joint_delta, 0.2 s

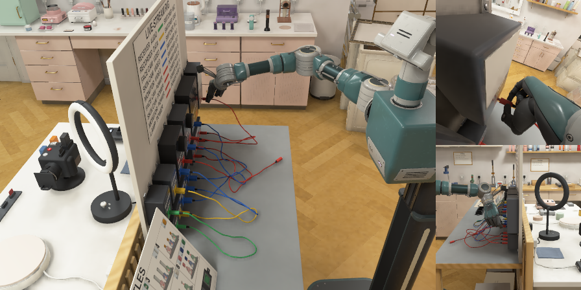R joints 91 68 -98 75 -131 74 -61, 609 -572 162, 40 -4 -92, -9 -100 0, 0, tips 18 36 107, 18 56 109, 7 45 63, -10 43 56, -22 42 51. Torso joints 734. Base. Camera 576 899 972, 0 -81 -58, -100 3 -3

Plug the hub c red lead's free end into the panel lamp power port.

R495500503504489479519500t503527479i507473477m500500500r500500500l501499500 B500500500
